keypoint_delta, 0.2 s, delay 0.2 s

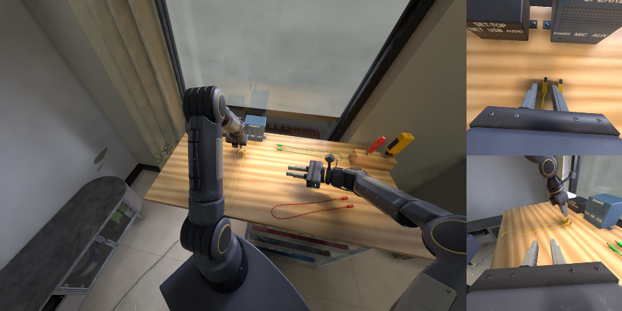R 249 553 405, -84 34 42, 45 0 89, 24. L 25 640 648, 7 92 38, 97 2 -24, 29. Base. Camera 702, 0 75 67, 100 0 0

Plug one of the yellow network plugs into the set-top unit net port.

R500500500 L502524499496499503495499499 B500500500
